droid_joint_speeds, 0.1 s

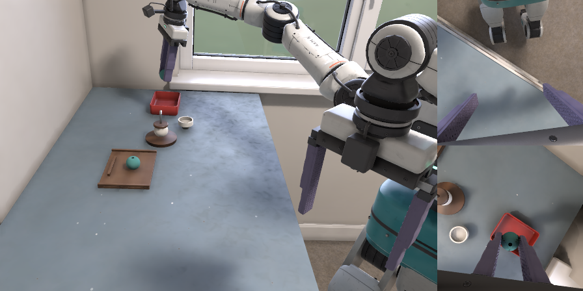R joints 37 115 -52 41 -67 87 -47, 117 -846 132, 8 -16 -98, -32 -94 12, 33. L joints 117 -1 -82 80 -64 101 -95, 365 -74 193, 0 0 -100, 0 100 0, 128. Torso joints 215. Base. Camera 782 78 555, -61 -61 -51, -73 68 6

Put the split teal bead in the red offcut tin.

[0.06, -0.15, -0.28, -0.40, 0.15, -0.19, 1.42, 1.00, 0.00, -0.01, 0.00, -0.01, 0.00, 0.00, -0.01, 0.00, 0.000, 0.000, 0.000, 0.00]
